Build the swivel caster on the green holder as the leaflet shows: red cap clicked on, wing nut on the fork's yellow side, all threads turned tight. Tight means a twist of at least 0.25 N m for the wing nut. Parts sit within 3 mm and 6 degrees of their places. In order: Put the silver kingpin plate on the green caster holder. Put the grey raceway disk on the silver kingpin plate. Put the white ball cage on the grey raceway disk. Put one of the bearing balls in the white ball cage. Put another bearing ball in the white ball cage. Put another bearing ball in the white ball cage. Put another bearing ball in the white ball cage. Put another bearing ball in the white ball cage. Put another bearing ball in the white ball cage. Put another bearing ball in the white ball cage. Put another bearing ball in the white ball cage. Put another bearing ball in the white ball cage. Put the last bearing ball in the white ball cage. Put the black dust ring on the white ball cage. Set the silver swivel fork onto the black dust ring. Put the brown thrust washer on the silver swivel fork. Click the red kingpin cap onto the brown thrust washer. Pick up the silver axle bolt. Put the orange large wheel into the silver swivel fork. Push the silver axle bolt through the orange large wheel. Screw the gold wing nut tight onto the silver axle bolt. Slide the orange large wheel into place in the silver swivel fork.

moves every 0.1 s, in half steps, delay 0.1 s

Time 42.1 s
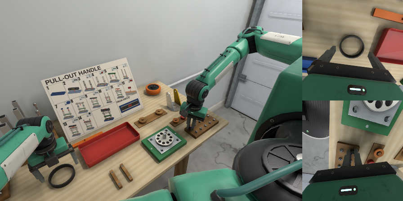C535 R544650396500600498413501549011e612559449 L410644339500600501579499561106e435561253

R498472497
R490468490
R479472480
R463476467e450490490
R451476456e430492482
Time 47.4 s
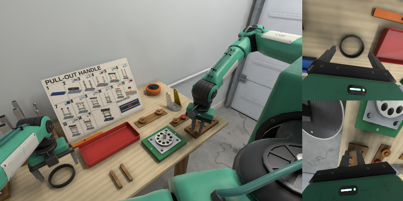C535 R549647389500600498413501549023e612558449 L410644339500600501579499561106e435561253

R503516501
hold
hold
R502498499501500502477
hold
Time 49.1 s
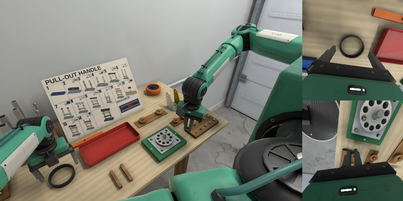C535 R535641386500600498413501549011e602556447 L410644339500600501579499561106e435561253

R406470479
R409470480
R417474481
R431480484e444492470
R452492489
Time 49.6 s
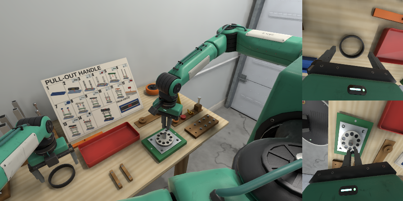C535 R511634382500600498413501549011e582554439 L410644339500600501579499561106e435561253

R469508494
R487530499
R497544499
R502546499
R500536500
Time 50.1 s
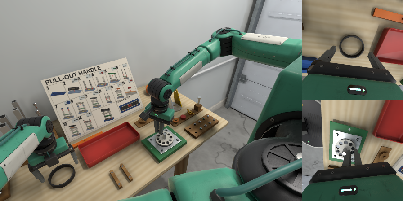C535 R505641380500600498413500549011e576557435 L410644339500600501579499561106e435561253

R503520501
hold
R503498501
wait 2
R503498501500500500510
R503498501500500500505
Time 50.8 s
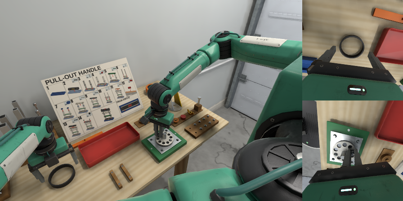C535 R505645380499600499413500549011e575560434 L410644339500600501579499561106e435561253

hold
hold
R503488498
R503470498
R504454499
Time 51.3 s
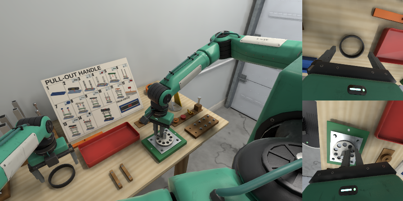C535 R505644380500600498413500549016e575560435 L410644339500600501579499561106e435561253

R506446501500502500500e502470503
R512456504500504500500e506470506
R523476509500508500500
R543498517499516498503
R563510529500524500500
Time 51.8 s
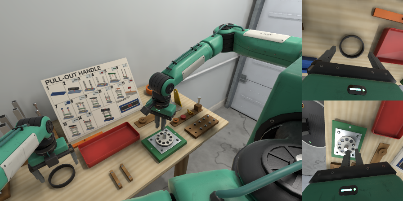C535 R508634382500600499415500553017e580553438 L410644339500600501579499561106e435561253

R582522539500530500503
R591522542498534501500
R598522545498538501500e593508534
R598522545500538500500e595504530
R594520543500536500500e596506524
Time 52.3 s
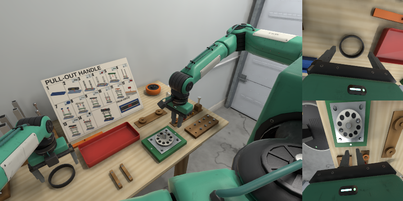C535 R530639392499600498435501576022e603555447 L410643339500600501579499561106e435560253

R594520543499536498500
R578516537499530498503
R558512526500522500500
R535506512500512500500
R515502504502506499500
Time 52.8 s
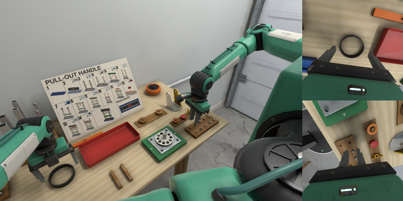C535 R550643401499600498457501590025e623557450 L410643339500600501579499561106e435561253

hold
R500498500
hold
hold
hold
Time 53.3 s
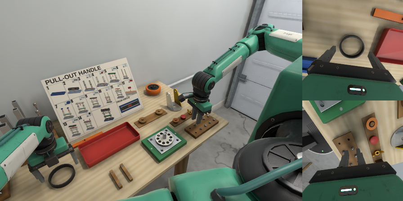C535 R551643402500600499458501591025e623557450 L410644339500600501579499561106e435561253

hold
R500512500
R499526498
R499530498
R500526500498500501500
R503516501
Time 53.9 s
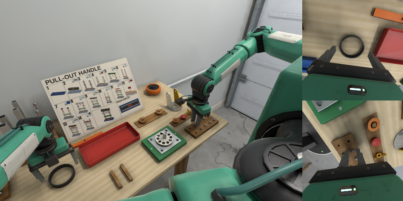C535 R550648401500600499458501591025e622560450 L410644339500600501579499561106e435561253

hold
hold
R502498499500500500475
hold
hold
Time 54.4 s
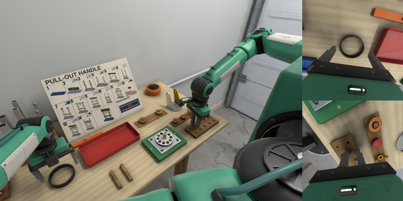C535 R550650401500600498458502591019e622561450 L410644339500600501579499561106e435561253

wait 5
R503500501
hold
hold
R501486497
R497470495e491480501
R487466487
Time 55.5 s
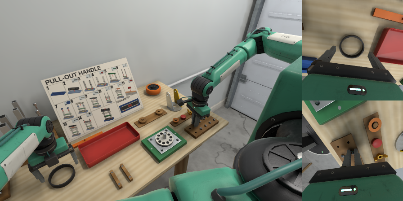C535 R550647401500600498458502591011e622559450 L410644339500600501579499561106e435561253

R477472477
R458474459
R440474447
R430474436e402498480
R425472432e397494473
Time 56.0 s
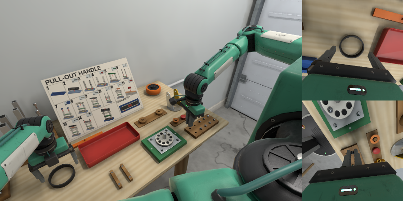C535 R539641392500600498458502591011e610558449 L410644339500600501579499561106e435561253

R424470431e398494467
R426472434e406494465
R433474437e414498462
R442478447
R460492462
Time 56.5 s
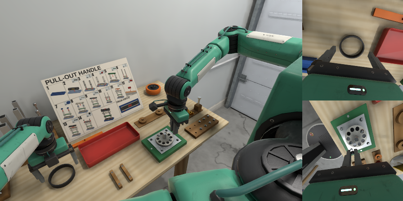C535 R519634375501600498458502591011e584556440 L410644339500600501579499561106e435561253

R474508476
R489528488
R497544495
R500546500
R501538502
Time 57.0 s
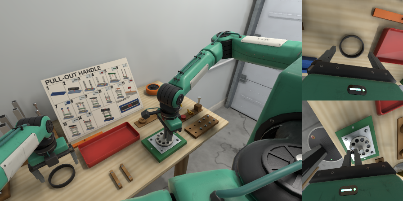C535 R514640370501600498458502591011e576560435 L410644339500600501579499561106e435561253

R503522501501500502500
hold
hold
hold
hold
R502498499500500500510
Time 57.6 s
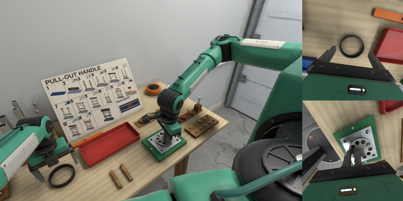C535 R514645371500600498458502591011e576564435 L410644339500600501579499561106e435561253

R502498499500500500505
hold
hold
R503490501
R504472499
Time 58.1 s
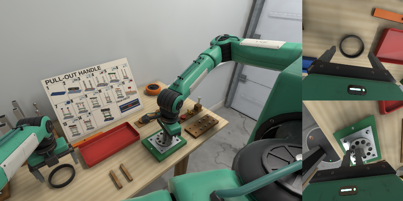C535 R514644370500600498458502591016e576564435 L410644339500600501579499561106e435561253

R504456499e499470503
R504446499
R511454502
R520474508
R535496520500500500503
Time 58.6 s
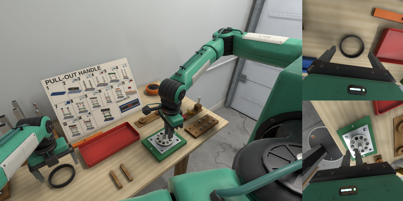C535 R515634371500600498458502591016e577557436 L410644339500600501579499561106e435561253

R556510532
R571520541
R583522548
R590522550500500500505e591498535
R592522551
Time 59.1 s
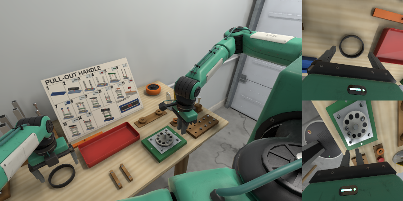C535 R532638381500600498458501591024e593558444 L410644339500600501579499561106e435561253

R589522549
R589522549501500497500
R574516542
R555512531
R531506518
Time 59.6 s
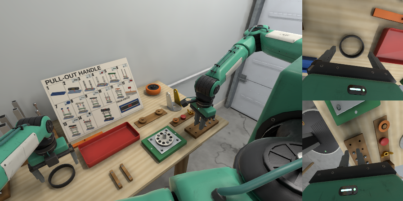C535 R554643393500600498458502591024e621558450 L410643339500600501579499561106e435561253

hold
hold
R502498499
hold
hold
R503512501
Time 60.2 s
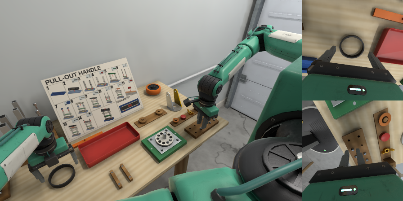C535 R555643394500600498458502591024e623558450 L410644339500600501579499561106e435561254

R503526501
R503530501
R502526499
R502516499e496504501
hold
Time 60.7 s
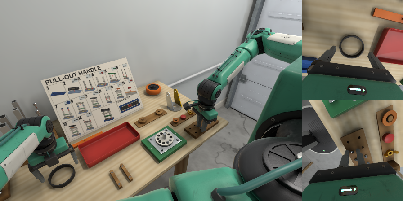C535 R556650394500600498458502591024e622562450 L410644339500600501579499561106e435561253

hold
hold
R503498501500500500476
hold
R502498499
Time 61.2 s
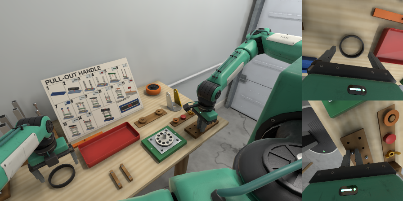C535 R556650394500600498458502591012e622561450 L410644339500600501579499561106e435561253

hold
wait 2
R500484500
R496470498
R484466494
R467472491
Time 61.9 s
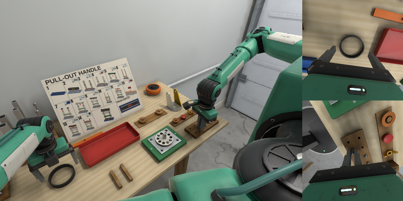C535 R555647394500600498458502591011e622560450 L410644339500600501579499561106e435561253

R442474486
R422474481
R408472478e408488482
R404472476e408488478
R401470475499500503500e413490475
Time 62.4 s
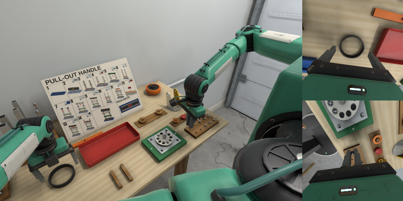C535 R535639390501600498458502591011e600556446 L410644339500600501579499561106e435561253

R404470476e418492471
R412472477
R423478480
R445492487
R466506492
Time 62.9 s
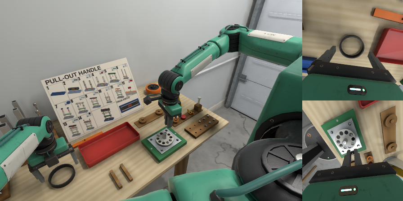C535 R513634385500600498458502591011e584555440 L410644339500600501579499561106e435561253

R483528497
R494544499
R500546500
R503538501
R503522501
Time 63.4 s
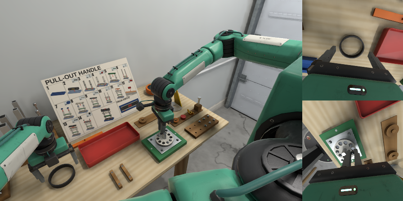C535 R508641383500600498458502591011e580560437 L410644339500600501579499561106e435561253

hold
hold
hold
hold
R503498501500500500510
R503498501500500500505
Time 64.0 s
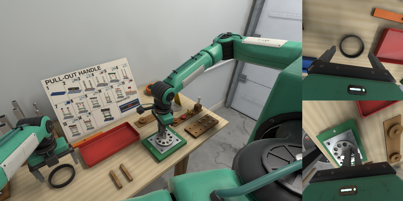C535 R508644383500600498458502591011e580562437 L410644339500600501579499561106e435561253

hold
hold
R502488499e493488497
R502468499
R503452498
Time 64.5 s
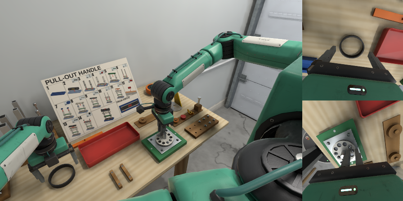C535 R508642384500600498458502591016e579560437 L410644339500600501579499561106e435561253

R507446500
R515458504500504500500
R527478511500510500500
R546498522500516500504
R568514533500524500500
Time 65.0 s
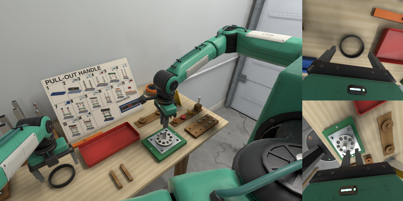C535 R512633385500600498462501593017e583555439 L410644339500600501579499561106e435561253

R587522543500532500500e580508533
R596522546500536500500e593504534
R599522546500536500504e601504531
R602522547500536500500
R602520547499536498500
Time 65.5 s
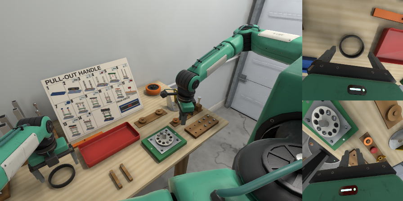C535 R538640398500600499495501600024e611557449 L410644339500600501579499561106e435561253

R598518545499536498500
R583516538500530500500
R562512528500522500500e568502500
R536508517502512499500e533498499
R514502507e510496500
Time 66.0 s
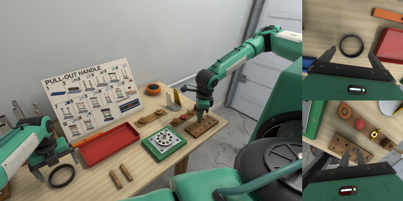C535 R556643406500600498518502598024e631559450 L410643339500600501579499561106e435561253

R504500499500502500500
R502498499
hold
hold
hold
R503512501
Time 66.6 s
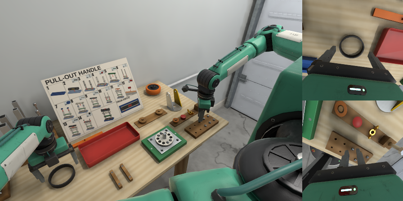C535 R557643406500600498520502598024e633558450 L410644339500600501579499561106e435561253

R503524501
R503530501
R502528499
R502516499500500500500
hold
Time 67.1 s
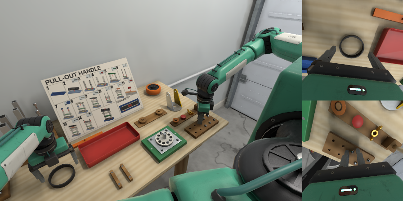C535 R557649407500600498520502598024e632562450 L410644339500600501579499561106e435561253

hold
R503498501500500500476
hold
hold
hold
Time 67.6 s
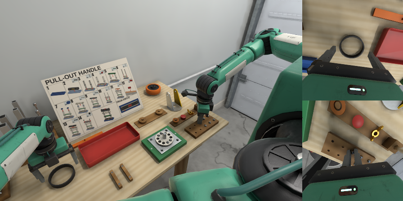C535 R557650407500600498520502598011e632562450 L410644339500600501579499561106e435561253

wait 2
R501484497
R497470495
R487468487
R474474476
R454478461e432490500
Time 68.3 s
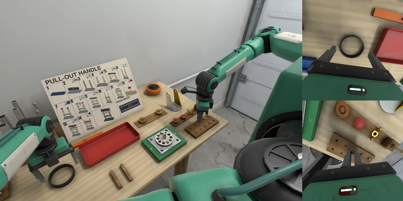C535 R555645405500600498520502598011e631560450 L410643339500600501579499561106e435561253

R435478450
R425478440
R419476434
R419476434
R420476436e395496470
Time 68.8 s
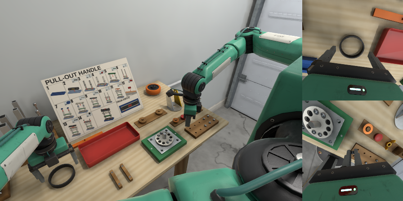C535 R534639389501600498519501598011e603560447 L410644339500600501579499561106e435561253

R421476433
R422476435
R428478440
R436482449
R455494463
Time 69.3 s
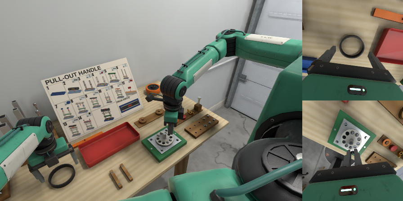C535 R515634374501600498520501598011e582559439 L410644339500600501579499561106e435561253

R472510476
R487530487e481514486
R497544495
R500546500
R503538501
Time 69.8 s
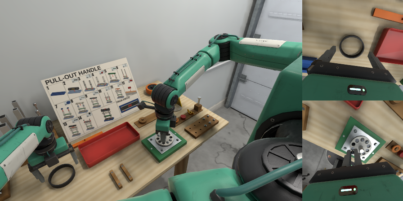C535 R509642370501600498520502598011e574564433 L410644339500600501579499561106e435561254

R503522501
hold
hold
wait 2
R503498501500500500510
R502498499500500500505
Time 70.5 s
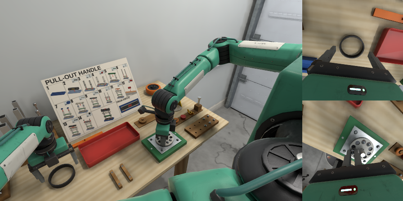C535 R509645370501600498519502598011e574566433 L410644339500600501579499561106e435561253

hold
hold
R503488501
R504470499
R504454499
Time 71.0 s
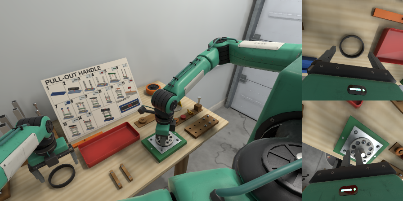C535 R509644370501600498519502598016e574565433 L410644339500600501579499561106e435561253

R504448499
R512456504
R521474510
R539494522500500500503e535490522
R558508533e553494532
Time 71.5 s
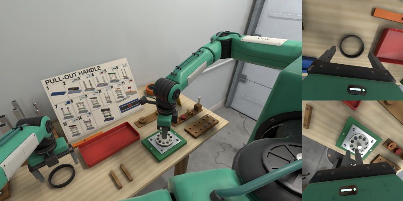C535 R511633371501600498519502598016e576560435 L410644339500600501579499561106e435561253

R577516542
R586520548
R591520552500500500504
R595518554
R594516553e601496528
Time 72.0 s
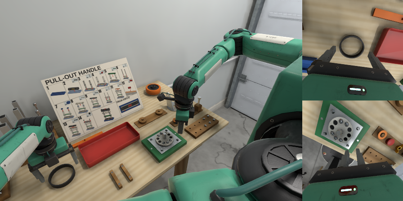C535 R533638383500600498519502598023e601560446 L410644339500600501579499561106e435561253

R592518551e602494523
R591516549e605496516
R589516549e605500509
R577514542e593494505
R557510531e568496500
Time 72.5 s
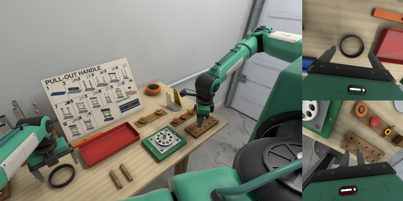C535 R554642395500600498519502598023e624559450 L410643339500600501579499561106e435561253

R534504518
R514502507
hold
hold
hold
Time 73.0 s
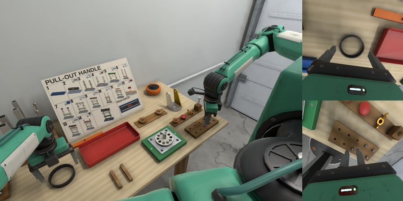C535 R562644400500600498519502598023e635559450 L410644339500600501579499561106e435561254

hold
R502512499
R501526497
R501530497
R500526500
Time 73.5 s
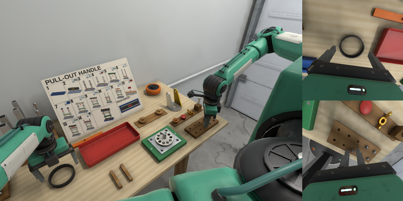C535 R562648399500600498520502598023e634561450 L410644339500600501579499561106e435561254

R502516499
hold
hold
R502498499500500500477
hold
hold
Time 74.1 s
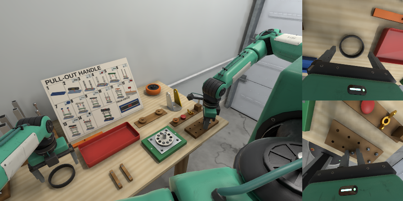C535 R562650399500600498520502598017e633563450 L410644339500600501579499561106e435561254

hold
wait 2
R499484498
R495468496
R481466493
R465472488
